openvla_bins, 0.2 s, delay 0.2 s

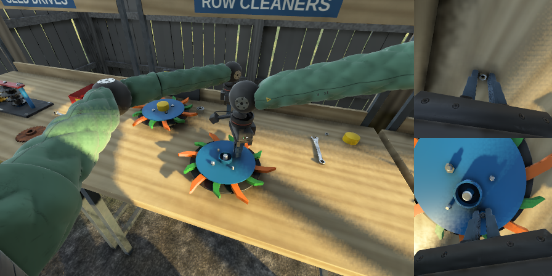R 105 48 654, 0 78 63, -12 -62 77, 12. L 110 -129 959, 0 78 63, -13 62 -77, 21. Base. Camera 518, 0 -78 -63

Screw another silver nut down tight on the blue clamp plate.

128 128 129 129 123 124 63 128 128 128 128 128 128 49 128 128 128
